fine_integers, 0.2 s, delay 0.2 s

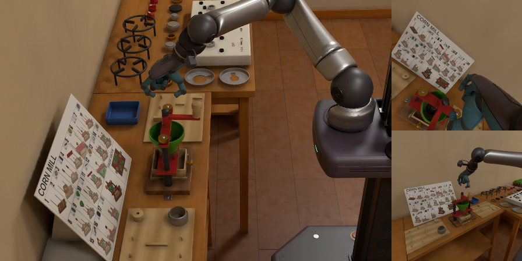R 584 17 283, 0 0 -100, 100 0 0, 34, tips 16 13 110, 16 80 110, 6 44 75, -10 40 67, -21 39 60. Base. Camera 390 1398 1279, 6 -78 -63, -100 -4 -5
58376,1748,28295,-22184,-22240,-9,3353,1560,1341,10959,1559,8030,10992,620,4359,7475,-996,4004,6652,-2103,3856,5974,0,0,0

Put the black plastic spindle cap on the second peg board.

58701,2290,23204,-21836,-22639,-82,2048,1648,2182,10645,1715,6940,10778,620,4364,7405,-994,4004,6589,-2103,3956,5974,-1,2,0
